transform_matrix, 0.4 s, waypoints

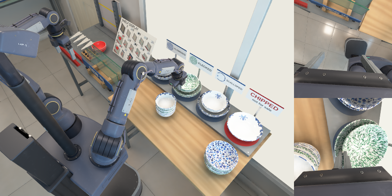R 660 -251 107, 21 -5 -98, 94 -25 22, 3. L 330 308 383, 0 0 -100, 0 -100 0, 110. Base. Camera -150 -604 1084, 50 38 -78, 56 -83 -5
right matrix: 0.256 0.943 0.212 0.660 0.967 -0.251 -0.054 -0.251 0.003 0.219 -0.976 0.107; gripper: 0.003
left matrix: 1.000 0.000 -0.002 0.330 0.000 -1.000 -0.001 0.308 -0.002 0.001 -1.000 0.383; gripper: 0.110
base: 0.000 0.000 0.000

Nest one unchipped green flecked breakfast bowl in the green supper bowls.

right matrix: 0.257 0.941 0.221 0.660 0.966 -0.250 -0.058 -0.251 0.001 0.229 -0.973 0.107; gripper: 0.014
left matrix: 1.000 0.000 -0.001 0.329 0.000 -1.000 -0.001 0.308 -0.001 0.001 -1.000 0.383
base: 0.000 0.000 0.001
